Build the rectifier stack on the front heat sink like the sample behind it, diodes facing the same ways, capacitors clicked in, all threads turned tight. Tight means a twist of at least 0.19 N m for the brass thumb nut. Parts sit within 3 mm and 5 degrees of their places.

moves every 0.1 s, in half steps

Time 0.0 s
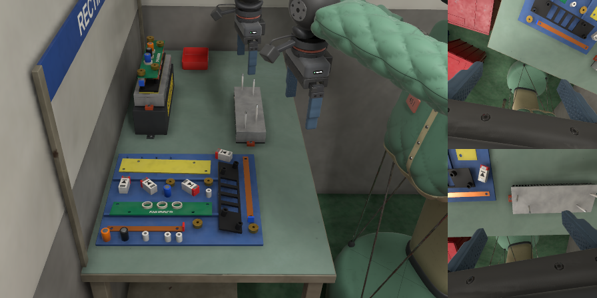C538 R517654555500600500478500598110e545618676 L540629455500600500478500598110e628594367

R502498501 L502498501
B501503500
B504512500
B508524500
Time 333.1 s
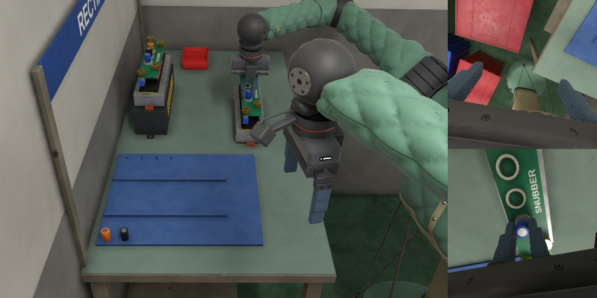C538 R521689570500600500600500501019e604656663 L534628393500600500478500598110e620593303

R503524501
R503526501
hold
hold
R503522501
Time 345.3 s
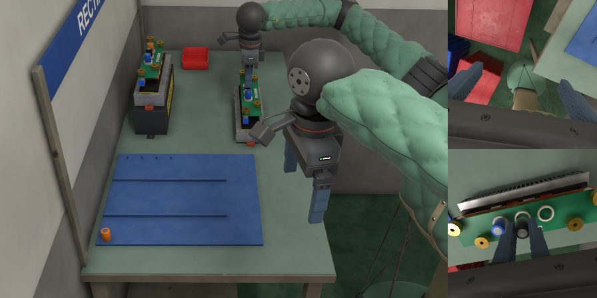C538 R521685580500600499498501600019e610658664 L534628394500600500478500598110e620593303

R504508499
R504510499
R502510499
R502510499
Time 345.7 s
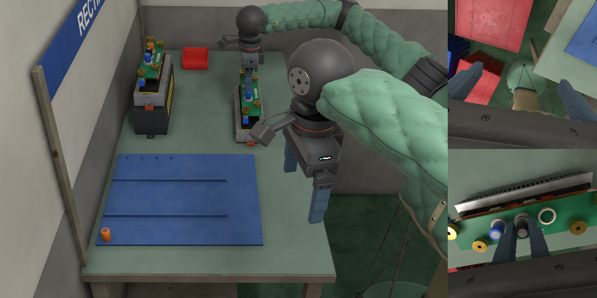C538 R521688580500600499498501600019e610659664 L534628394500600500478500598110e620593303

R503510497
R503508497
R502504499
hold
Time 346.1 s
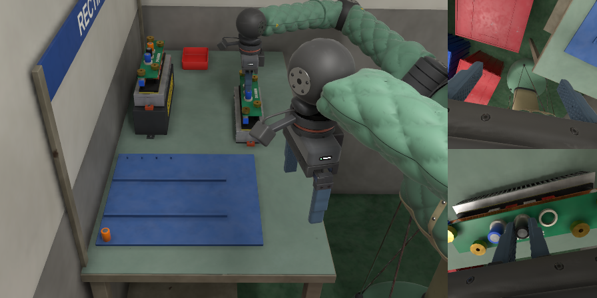C538 R521689580500600499498501600019e611659665 L534628393500600500478500598110e620593303

hold
hold
R502506499
R501510497
R501518497
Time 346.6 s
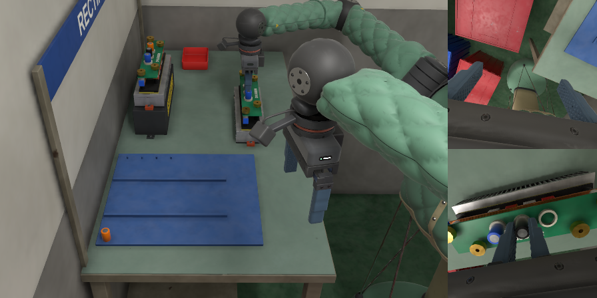C538 R521690580500600500498500600019e611659665 L534628394500600500478500598110e620593303

R503524497
hold
R503524497
hold
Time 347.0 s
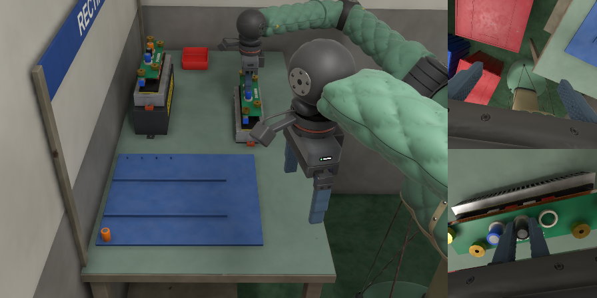C538 R521690580500600500498500600019e611659665 L534629393500600500478500598110e620593304

hold
R503522497
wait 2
R503516497
R503512497
R503504497
R503496497
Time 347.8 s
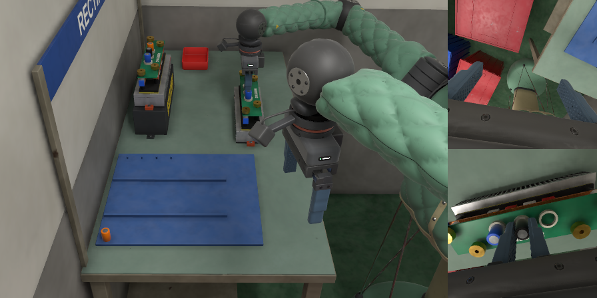C538 R521690580500600500498500600019e611659665 L534629394500600500478500598110e620593304

R501494497
hold
hold
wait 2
R501494497500500500510
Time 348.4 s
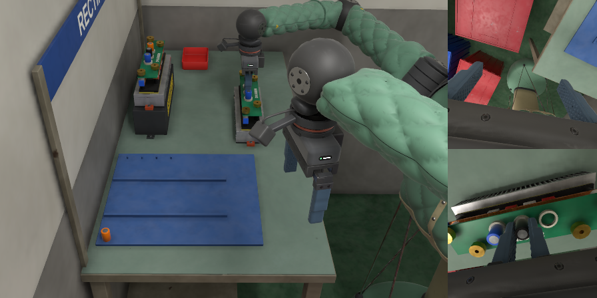C538 R521690580500600500498500600019e611659665 L534628394500600500478500598110e620593303

R501494497500500500506
hold
hold
R504492499
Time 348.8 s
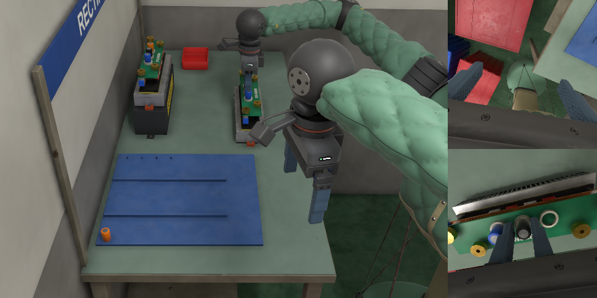C538 R520690580500600500498500600025e611659665 L534628393500600500478500598110e621593303

R504484500
R502466499
R502444499
R500438494
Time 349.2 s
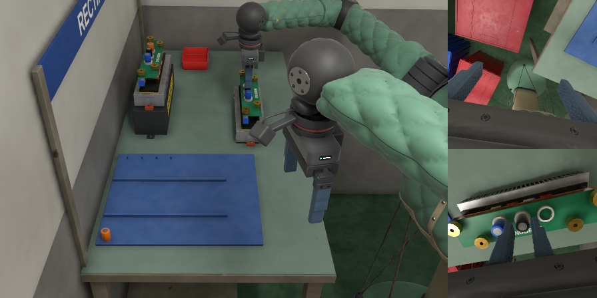C538 R520685580500600500498500600025e610658664 L534628394500600500478500598110e620593303

R494456483
R482474464
R465488443499500503500
R452494420500498504500e415440468
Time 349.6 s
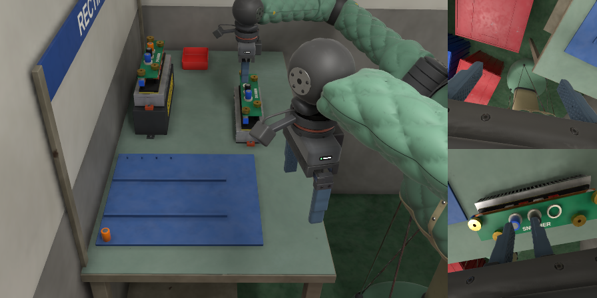C538 R516677573499600499498501600025e601652662 L534628393500600500478500598110e620593303

R441496401e396428458
R437496391500500504500e390424448
R437498389500500504500e389428438
R435496390500500506507e390432431
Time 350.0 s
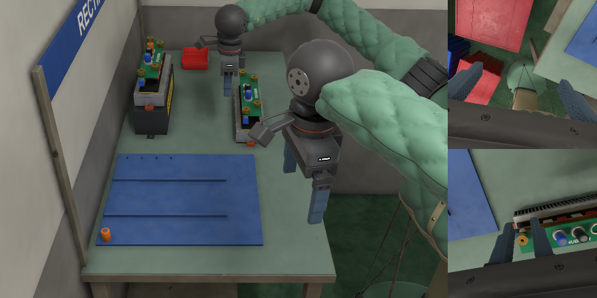C538 R503677551497600500498500600025e579637652 L534629393500600500478500598110e620593303

R435496390e392440425
R434498388498500505500e393448417
R435496390498500505500e401452414
R432496389498500507500e402456407
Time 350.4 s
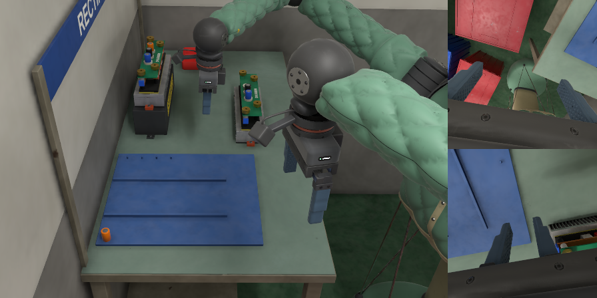C538 R488677528494600500498500600032e558625636 L534629394500600500478500598110e620593303

R432496389e404462400
R435498390500500504500e410470397
R435496390500500506500e417472395
R432496389500500506500
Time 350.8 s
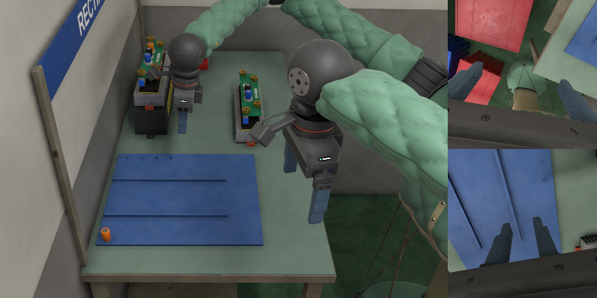C538 R475677508492600500498500600032e541617615 L534629393500600500478500598110e621593303

R432496389
R433500391498500505500
R433506391498500507500e434496382
R433522391e437504379
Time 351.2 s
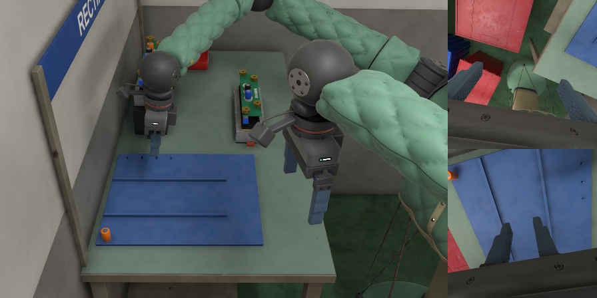C538 R459678481488599500498500600032e527614592 L534629393500600500478500598110e621593303

R433542391500500506500e438522376
R433564391e439540373
R434576395498500505500e446546375
R438576404498500505500
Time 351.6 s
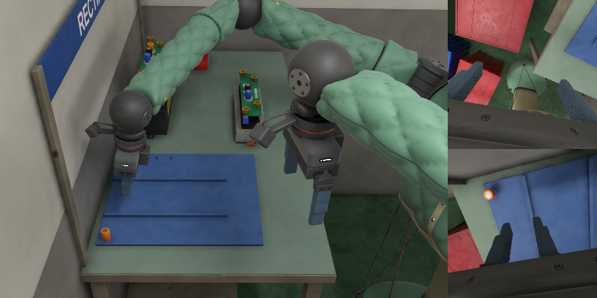C538 R444691458486599500498500600032e515619567 L534629393500600500478500598110e621592303

R449570421500500506500
R465552447
R480532471
R491512493
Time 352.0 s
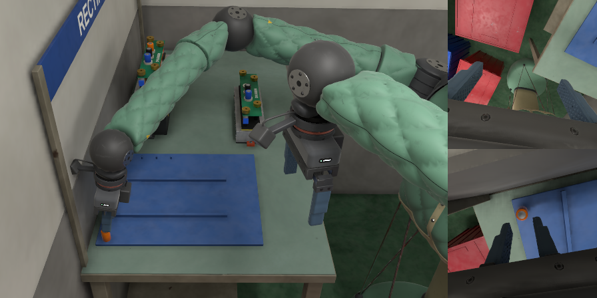C538 R436702444484599500498499600032e510625552 L534629393500600500478500598110e621592303

R498502501
R501500502498500501500
hold
R501498504
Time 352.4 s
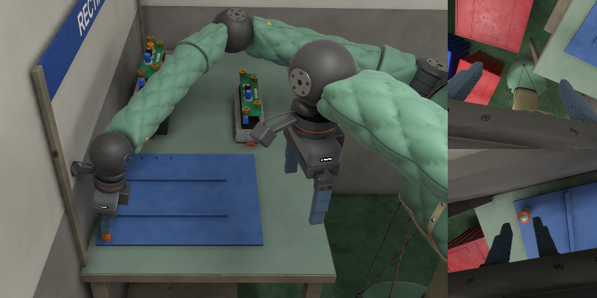C538 R435703444483599500498500600032e510626552 L534629393500600500478500598110e621592303

hold
hold
R502496506
R501496508
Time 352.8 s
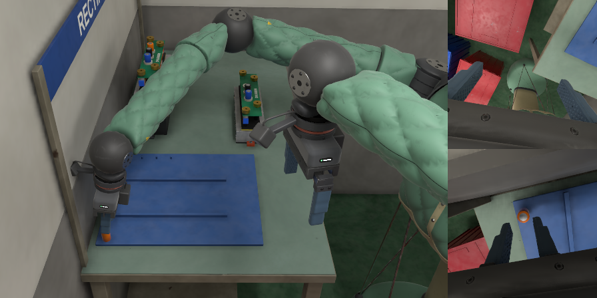C538 R435703445483599500498500600032e510626552 L534629393500600500478500598110e621592303

R501498508
hold
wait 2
R501500502
R498504501501500502500
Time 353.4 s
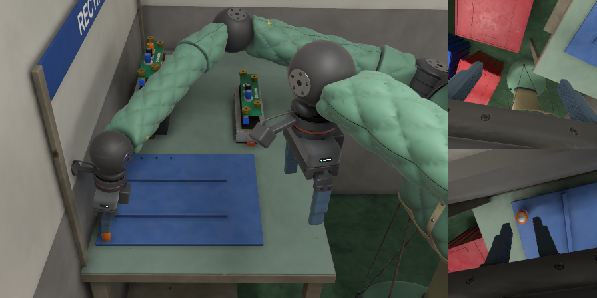C538 R435703445483599500498500600032e510626553 L534629393500600500478500598110e621592303

R496514501
R496524501
R496532501
R496530501
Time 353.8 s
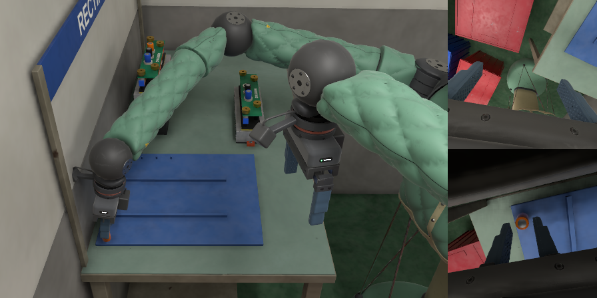C538 R434708445483598500498500600032e509629552 L534629393500600500478500598110e621592303

R497520503
R499508503
hold
hold
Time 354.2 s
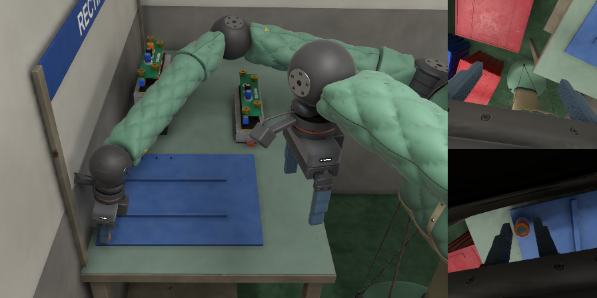C538 R434712445483598500498500600032e509631551 L534629393500600500478500598110e621592303

R503498501498500501469
hold
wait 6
R501496502
hold
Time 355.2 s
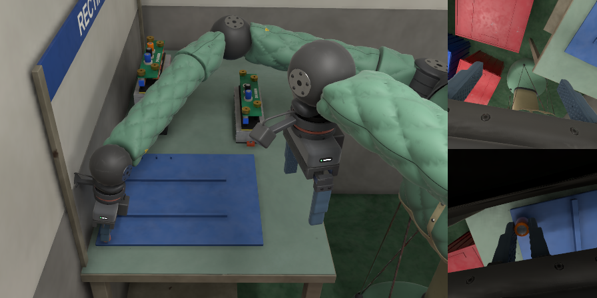C538 R434712445482598499498500600019e509631552 L534629393500600500478500598110e621592303

hold
hold
R505490507
R510478515
R522452536
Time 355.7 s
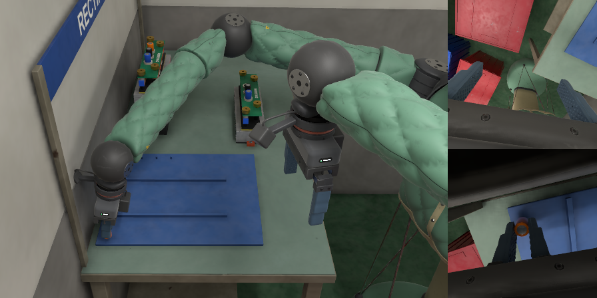C538 R435710447482598499498500600019e509630553 L534629393500600500478500598110e621592303

R535428559e518464553
R549412584
R561410599
R565406608
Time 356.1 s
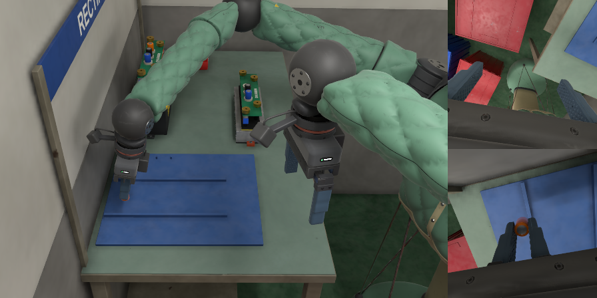C538 R445692464481598499498501600019e516620572 L534628393500600500478500598110e621593303

R566410612
R569424613e554472602
R567444609
R565466610
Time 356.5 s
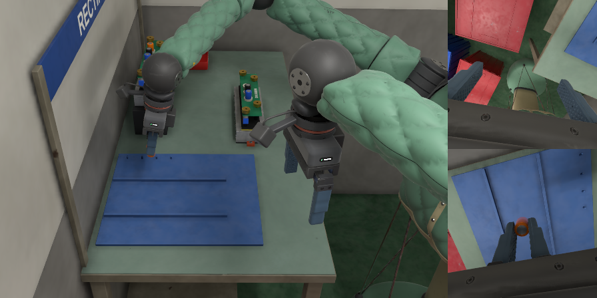C538 R458678484482598499498501600019e529613596 L534628393500600500478500598110e621593303

R566486612
R566496612
R565498610e564522589
R567500609
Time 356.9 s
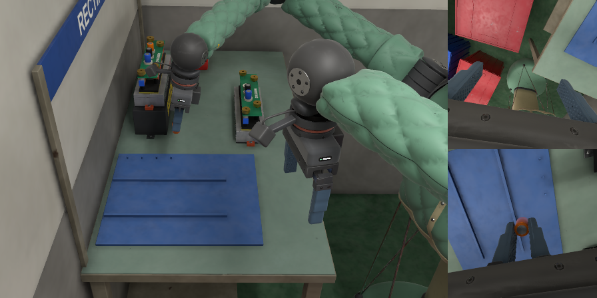C538 R473677511482598499498501600019e544618619 L534629393500600500478500598110e621593303

R569498609502500499500
R567498609
R565498608e582540580
R567498607
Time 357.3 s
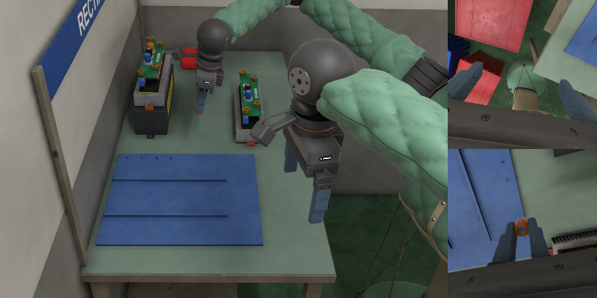C538 R485677531482598499498500600019e562626639 L534628394500600500478500598110e621593303

R567498607
R567498607
R567496607
R567498607
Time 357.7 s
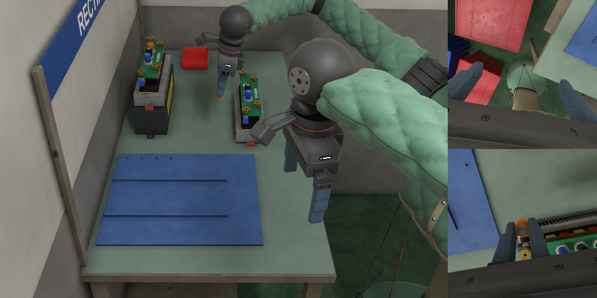C538 R499677554482598499498500600019e584640655 L534628394500600500478500598110e621593303

R567498607
R567496607
R564496606
R556500592
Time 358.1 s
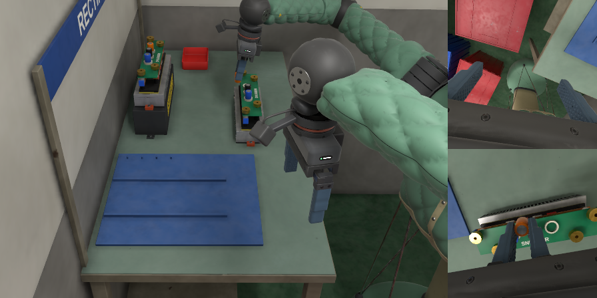C538 R514677580482598499498501600019e608657664 L534628394500600500478500598110e621593303

R550506580e573564513
R533520554
R520532529
R508530510
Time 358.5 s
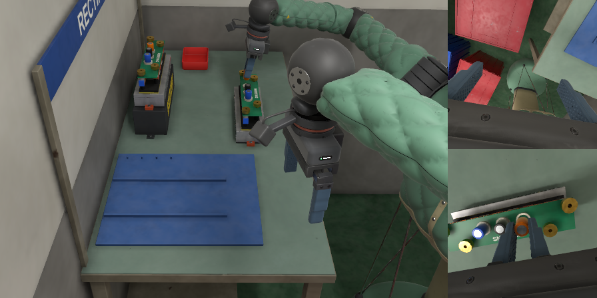C538 R520683590482598500498500600019e621668666 L534628394500600500478500598110e620593303

R505520502
R504506499
hold
R502496499
hold
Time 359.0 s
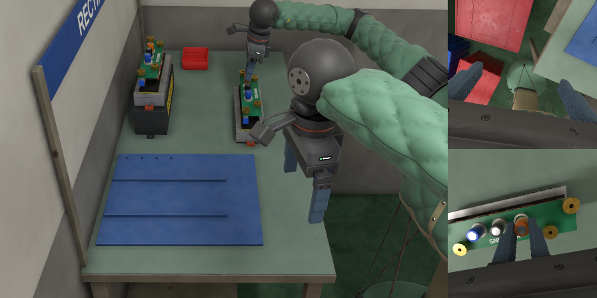C538 R520685590482598500498500600019e623669666 L534628394500600500478500598110e620593303

hold
hold
R502496495
hold
R502494495
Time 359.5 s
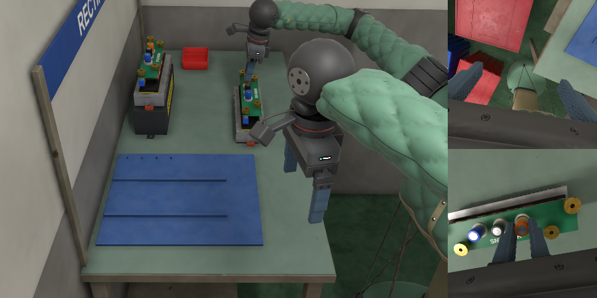C538 R520685590482598500498500600019e623669666 L534628394500600500478500598110e620593303

hold
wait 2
R504498499
R504500500
R504504500
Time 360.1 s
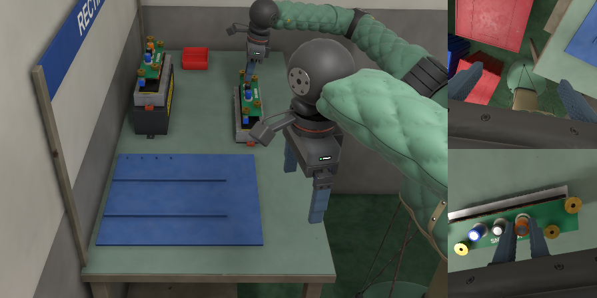C538 R520685589482598500498500600019e623669666 L534628394500600500478500598110e620593303

R504508499
R504510499
R504508499
R502508499
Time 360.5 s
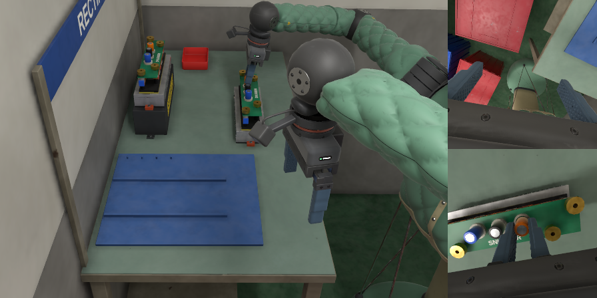C538 R521687590482598500498500600019e624669666 L534628394500600500478500598110e620593303

R502510499
R504508499
R504504499
hold
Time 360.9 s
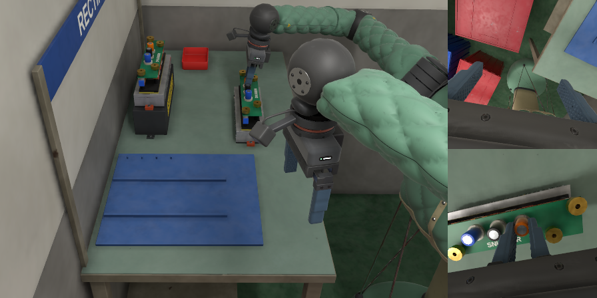C538 R521689590482598500498500600019e625670666 L534628393500600500478500598110e620593303

hold
R502508499
R502512499
R500518500e496504500
R500526500e495504498
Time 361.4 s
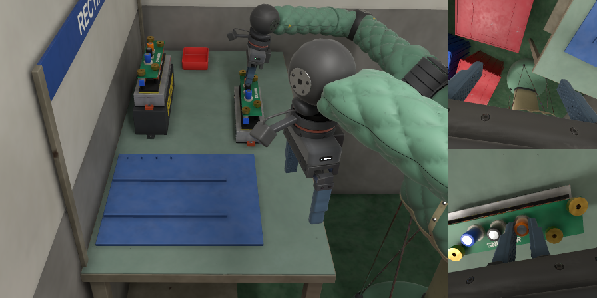C538 R521689589481598500498500600019e625670666 L534628393500600500478500598110e620593304

R500526500e495502498
hold
hold
hold
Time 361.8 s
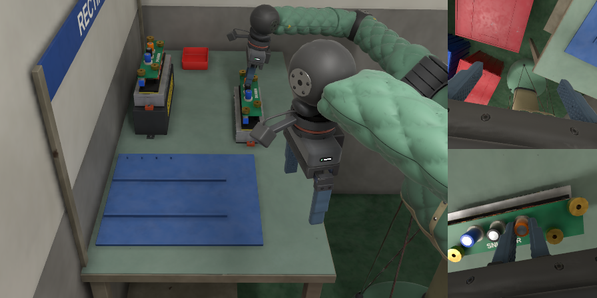C538 R521689589481598500498500600019e625671666 L534629393500600500478500598110e620593304

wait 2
R502520499
R502514499
R502506499
R504498499
R504496499
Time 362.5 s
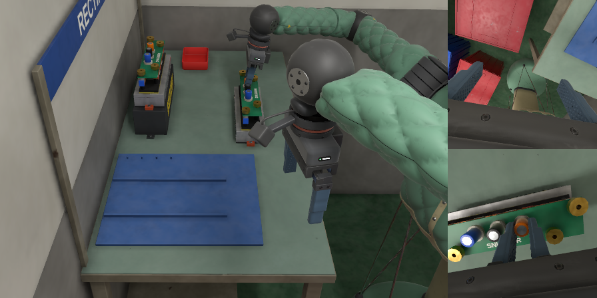C538 R521689589481598500498500600019e624671666 L534629394500600500478500598110e620593304

hold
hold
hold
hold
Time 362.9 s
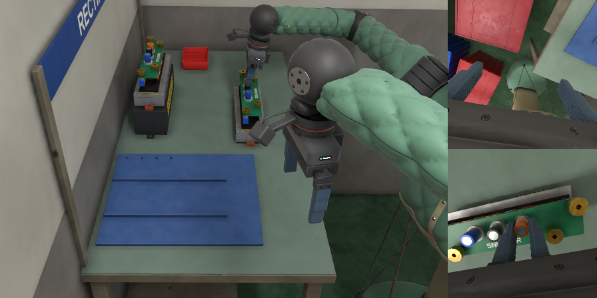C538 R521689589481598500498500600019e625670666 L534628394500600500478500598110e620593303

R504494499501500497510
R504494499501500497506
hold
hold
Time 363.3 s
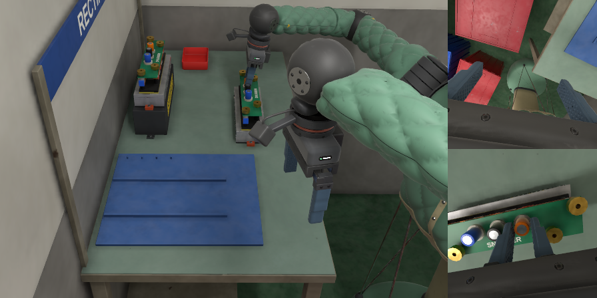C538 R521689589482598500498500600025e624670666 L534628393500600500478500598110e620593303

hold
R502494499
R504484499
R508466499
R511450500
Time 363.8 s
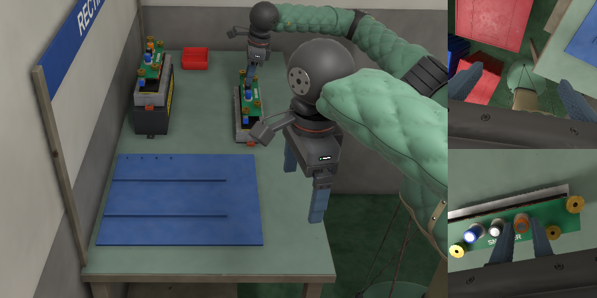C538 R521686590483598500498500600025e623669666 L534628394500600500478500598110e620593303

R511438506
R511434517499500498526e481494496
R506434543500500494500
R501438564500500489500
